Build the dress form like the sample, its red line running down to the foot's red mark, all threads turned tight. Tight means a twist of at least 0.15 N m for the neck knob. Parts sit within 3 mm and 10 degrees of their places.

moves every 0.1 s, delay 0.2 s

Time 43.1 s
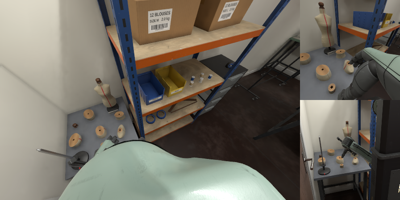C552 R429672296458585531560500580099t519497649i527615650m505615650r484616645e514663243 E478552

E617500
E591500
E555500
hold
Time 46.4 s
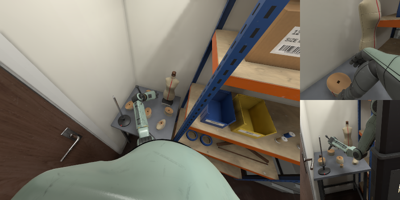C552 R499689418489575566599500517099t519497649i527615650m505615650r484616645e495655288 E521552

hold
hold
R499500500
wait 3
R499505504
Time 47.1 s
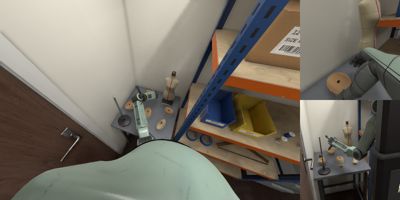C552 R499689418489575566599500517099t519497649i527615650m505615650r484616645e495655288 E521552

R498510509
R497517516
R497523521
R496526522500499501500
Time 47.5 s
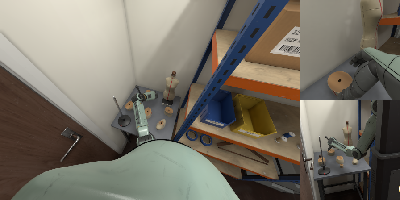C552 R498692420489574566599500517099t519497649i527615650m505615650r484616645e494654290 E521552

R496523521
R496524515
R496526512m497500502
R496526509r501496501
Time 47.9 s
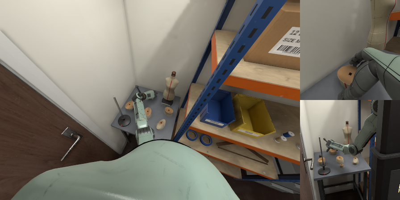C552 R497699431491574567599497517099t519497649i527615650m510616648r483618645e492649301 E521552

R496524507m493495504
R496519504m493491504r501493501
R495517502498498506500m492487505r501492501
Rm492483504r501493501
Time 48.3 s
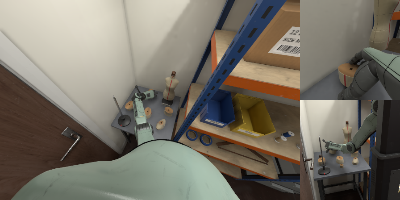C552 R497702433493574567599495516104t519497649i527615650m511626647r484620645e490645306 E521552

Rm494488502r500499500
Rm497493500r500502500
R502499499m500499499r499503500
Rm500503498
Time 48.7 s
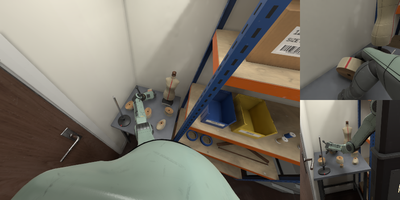C552 R496706432489575566599499517097t519497649i527616650m502610652r484613646e491645305 E521552

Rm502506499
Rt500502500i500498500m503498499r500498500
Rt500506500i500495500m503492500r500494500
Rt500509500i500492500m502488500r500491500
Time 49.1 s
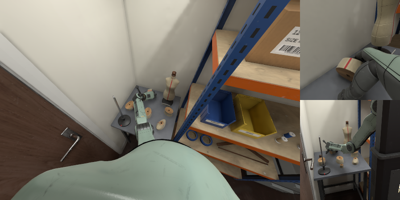C552 R496706432489575566598500517098t520497649i527615650m503613650r484616646e491645305 E521552

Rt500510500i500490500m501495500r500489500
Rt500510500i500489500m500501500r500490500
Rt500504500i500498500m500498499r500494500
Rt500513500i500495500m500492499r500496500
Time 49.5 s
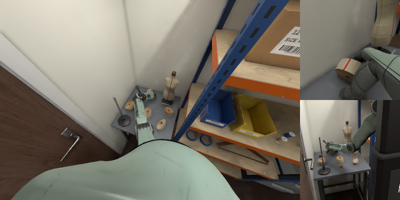C552 R496706432488574566598500517078t520507649i527605650m506603650r484606646e491645305 E521552

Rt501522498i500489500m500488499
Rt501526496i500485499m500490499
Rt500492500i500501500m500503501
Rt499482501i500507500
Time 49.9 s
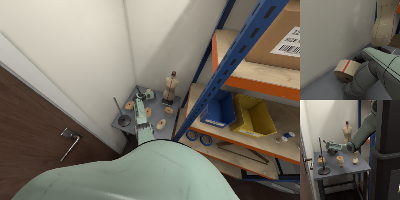C552 R496706432488574566598500517050t520526648i527595650m505595649r484601646e491645305 E521552

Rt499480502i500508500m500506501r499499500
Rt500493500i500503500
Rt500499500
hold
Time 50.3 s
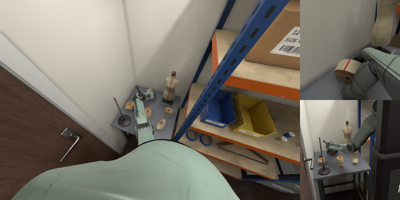C552 R496706432488574566598500517069t519511649i527600650m505600650r484601646e491645305 E521552

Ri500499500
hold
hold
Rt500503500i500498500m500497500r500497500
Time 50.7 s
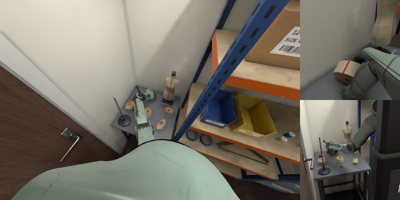C552 R496706432488574566598500518069t519512649i527600650m505600650r484601645e491645305 E521552

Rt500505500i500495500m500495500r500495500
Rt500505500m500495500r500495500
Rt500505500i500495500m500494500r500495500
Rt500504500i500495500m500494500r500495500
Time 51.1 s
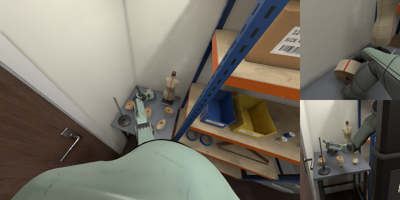C552 R496706432488574566598500517062t520515649i527597650m505597650r484598645e491645305 E521552

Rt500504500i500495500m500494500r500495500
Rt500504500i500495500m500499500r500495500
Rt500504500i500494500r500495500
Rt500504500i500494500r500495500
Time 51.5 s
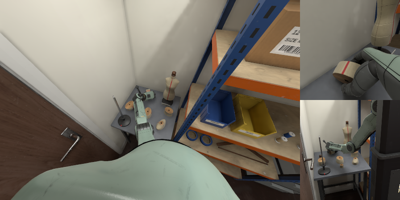C552 R496706432488574566598500517051t520520649i527591650m505590650r484592646e491645305 E521552

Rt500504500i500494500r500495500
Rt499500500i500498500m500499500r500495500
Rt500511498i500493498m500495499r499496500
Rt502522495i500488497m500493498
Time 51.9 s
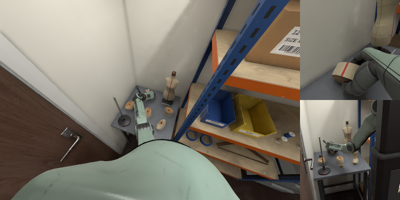C552 R496706432488574566598500517046t520523649i527586650m505591650r484587646e491645305 E521552

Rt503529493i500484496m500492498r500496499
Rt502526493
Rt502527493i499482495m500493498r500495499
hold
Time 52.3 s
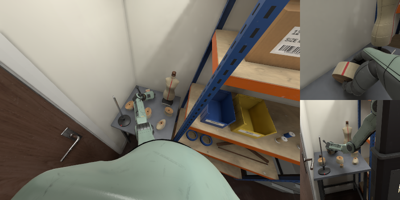C552 R496706432488574566598500517041t520526648i528585650m505587649r484586646e491645305 E521552

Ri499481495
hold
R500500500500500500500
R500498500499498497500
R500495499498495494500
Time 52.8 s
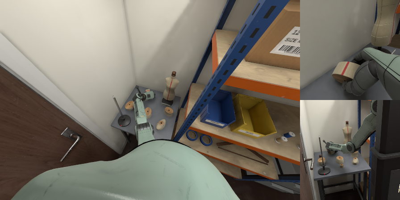C552 R496706432488574566598500518040t520526648i527585650m505586649r484585646e491645305 E521552

R501491499496492491500
R501491498495490489500
R501494498496489488500
R501497498496489487500
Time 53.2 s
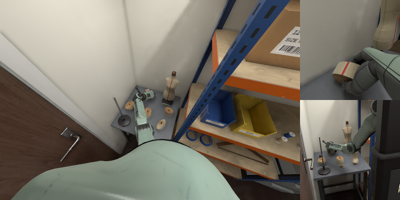C552 R496704432490578562597492525040t520526648i527585650m505586649r483585646e491646304 E521552

R501497499497489486500
R500498498498489485500
R500499497499490485500
R500499498499490486500
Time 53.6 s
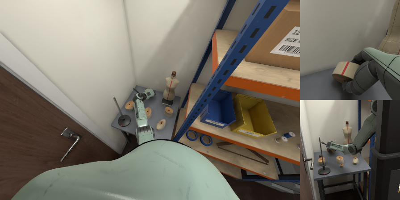C552 R497702431497583556588476541040t520526648i527585650m505586649r483585646e492648301 E521552

R500500498500490486500
R501501497501491485500
R500501497502491485500t500527493m500495499
R500502497503491485500
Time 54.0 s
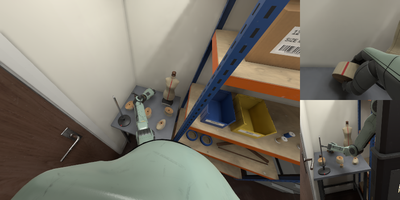C552 R497702430507583555572458555040t520526648i527585650m505586649r483585646e493650297 E521552

R501504496504491485500
R500504497505492487500
R500504497504494490500
R500503498503496494500
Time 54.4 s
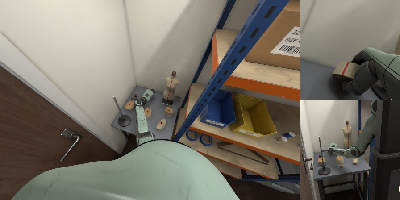C552 R498703429519578560552441561040t520526648i527585650m505586649r483585646e494652293 E521552

hold
hold
R500500500500500500500
hold
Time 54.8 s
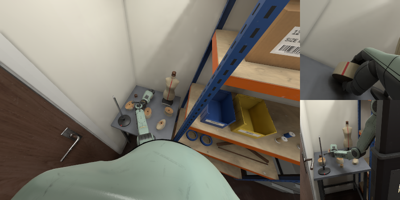C552 R498704428522573564542433562040t520526648i527585650m505586649r483585646e494653292 E521552

Rt500518496i500488497m500496499r501497499
R501499500t500504500i500497500m500499500r500499500
Rt500499500i500501500m500501500r500501500
R500499500
Ri500501500m500501500r500501500
Rt500500499i500501500m500502500r500502500
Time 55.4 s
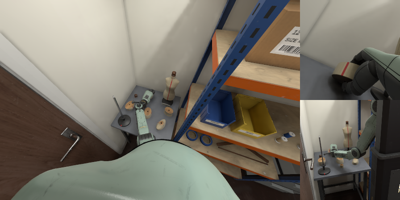C552 R498704428522573564542433562044t520523649i527586650m505587649r484586646e494653292 E521552

R500498499t500497500i500504500m500504500r500504500
R498495496t500494500i500507500m500506500r500508500
R495491491
R492485485t500497500
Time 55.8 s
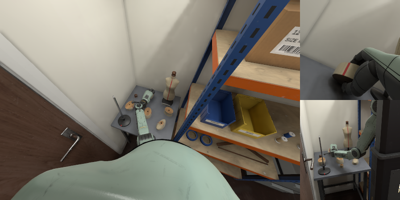C552 R498703428522573564542433562049t519522648i527589650m505590649r483589646e494653292 E521552

R489480481t500500501
R489478479t500501500
R490480481
R492485486
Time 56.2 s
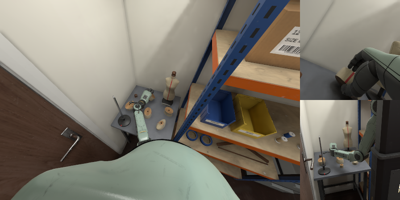C552 R494696421522573564542433562057t519518649i527594650m505593649r483595646e495657284 E521552

R495491492
R498497497
hold
hold
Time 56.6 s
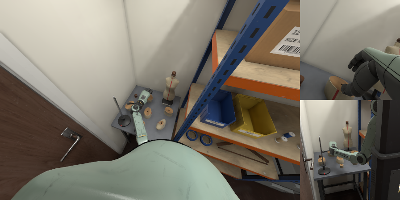C552 R491690416522573564542433562056t520519648i527594650m505594649r483595646e495660277 E521552

hold
R502499500499500502500t500499500m500501500
R505499499498499506500t500496500i500504500m500504500r500504500
R508499499497499511500t500492500i500508500m500508500r500507500
R511499498496498515500t500490500i500510500m500510500r500510500
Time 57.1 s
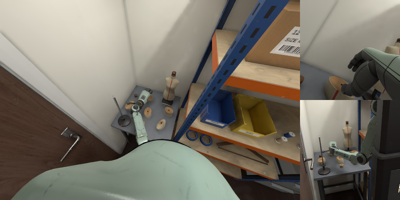C552 R491690416521574564542434562056t520519648i527594650m505594649r483595646e495660276 E521552

R513498498495498517500t500489500i500511500m500511500r500511500
R514498499495498518500t500489500i500511500m500511500r500511500
R513498499495497518500t500489500i500511500m500511500r500511499
R513499498494497518500t500492500
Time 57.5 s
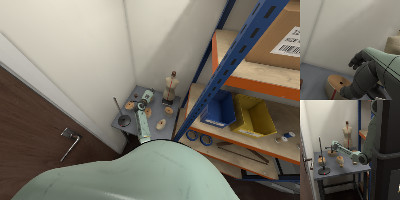C552 R495690415504580559553448567077t519508649i527605650m505605650r483605646e498661274 E521552

R514499498494498518500
R514499499495498519500
R514500499495497520500
R513499499495497519500
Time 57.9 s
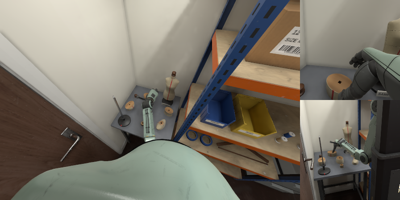C552 R500690414479583552562470573099t519497648i527615650m505615650r483616645e502661274 E521552

R512499499495498516500
R509500499496499512500
R505500499497499508500
R502500499
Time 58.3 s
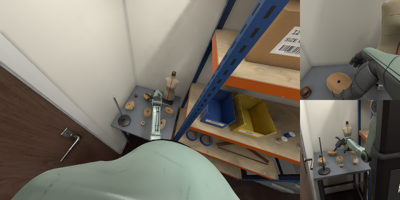C552 R505689413454577545564494577099t519497649i527615650m505615650r483616645e507660277 E521552

hold
R500500500
hold
hold
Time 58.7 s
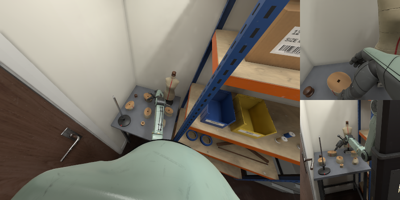C552 R506689413448575542564500577099t519497649i527615650m505615650r483616645e508660278 E521552

R497505503
R493510506
R488518510
R484524513
R483526514
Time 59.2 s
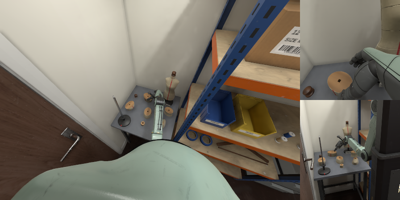C552 R504691414448575542564500577099t519497649i527615650m505615650r483616645e508659279 E521552

R484523514
R488518510500501500500
R492512507
R495507504
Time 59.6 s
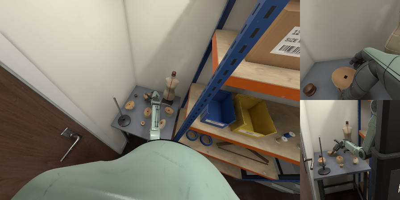C552 R497702420448575542563500577099t519497649i527615650m505615650r483616645e506657285 E521552

R497504502
hold
hold
Rt500503500m501498500r500497501
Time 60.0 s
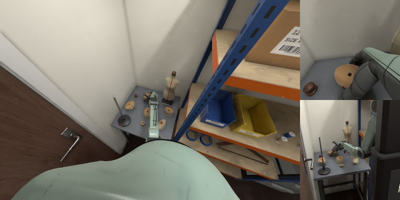C552 R495706422449575543564500577099t519497649i527615650m505615650r484616645e505656287 E521552

Rt500506500i500496499m501494500r500493501
Rt500509500i500493499m500491500r500490500
Rt500510500i500490500m500490500r500489500
Rt500505500m500495500r500495500
Rt500505500i500494500m500495500r500495500
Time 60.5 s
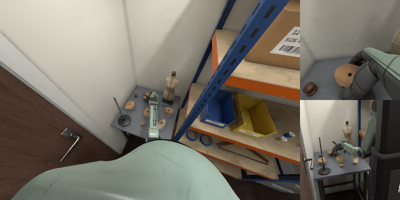C552 R495706422449575543564500577086t519504649i527610649m505608650r484608645e505656287 E521552

Rt500501500i500499500m500499500r500495500
Rt500512500i500495500m500497500r500496500
Rt501523499i500489500m500494499r500499500
Rt502531497i500484500m500492499
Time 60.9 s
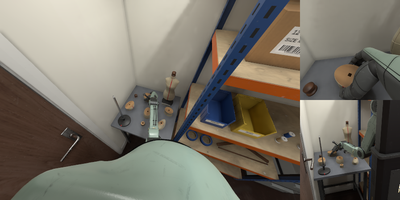C552 R495706422449575543564500577079t520506649i527605650m505605650r484602645e505656287 E521552

Rt502529497m500491499
Rt502529497i500481499m500489499r500498500
Rm500488499
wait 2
R500498500
R500493500e500493500
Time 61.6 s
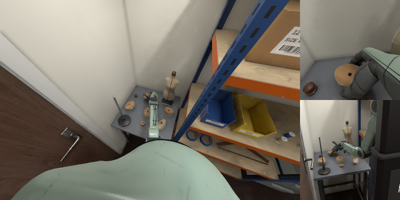C552 R495706422449575543564500577076t520510649i527605650m505604650r484601645e505656287 E521552

R500485500e500484500
R500478500e500479500
R500473500e500479499
R500474500e500480499
